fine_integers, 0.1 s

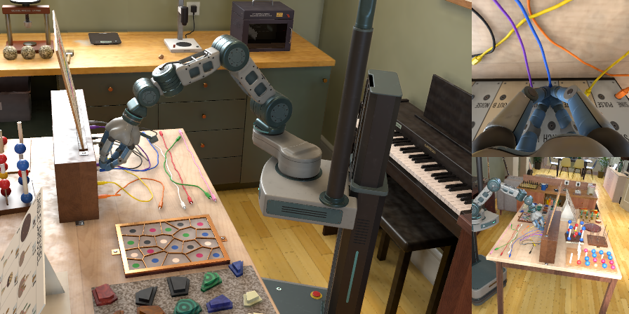R 649 203 85, 43 21 -88, 25 91 34, 0, tips 0 -10 161, 12 0 161, 0 8 160, -9 0 161. Base. Camera 37 1670 925, 12 -88 -45, -98 -17 7
64909,20273,8496,4446,26674,4000,0,0,-1007,16089,1160,0,16073,0,836,15983,-889,0,16060,0,0,0

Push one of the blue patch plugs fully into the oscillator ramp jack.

65703,20765,8488,4392,26636,4037,0,0,2190,13993,-3037,0,12873,0,-3146,12887,3303,0,12863,2,0,-3
